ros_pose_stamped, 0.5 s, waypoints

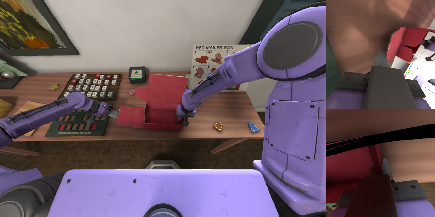R 414 -107 768, 2 11 -99, 0 -99 -11, 13. L 417 255 793, -2 -71 -71, -2 -71 71, 0. Base. Head 0 58. Camera 117 0 1362, 53 0 -85, 0 -100 0
right_pose: {position: {x: 0.4137, y: -0.1071, z: 0.7675}, orientation: {x: -0.998, y: 0.002, z: -0.010, w: 0.056}}
right_gripper: {position: 0.0130}
left_pose: {position: {x: 0.4174, y: 0.2545, z: 0.7932}, orientation: {x: 0.924, y: -0.014, z: -0.004, w: 0.382}}
left_gripper: {position: 0.0000}
base: {forward: 0.0000, left: 0.0000, turn_left: 0.000}
head: {pan: -0.001, tilt: 1.014}

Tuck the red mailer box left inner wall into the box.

right_pose: {position: {x: 0.4127, y: -0.1039, z: 0.7624}, orientation: {x: -1.000, y: 0.003, z: -0.001, w: -0.001}}
right_gripper: {position: 0.0036}
left_pose: {position: {x: 0.4158, y: 0.1781, z: 0.8500}, orientation: {x: 0.968, y: -0.013, z: -0.006, w: 0.250}}
left_gripper: {position: 0.0599}
head: {pan: -0.003, tilt: 1.013}
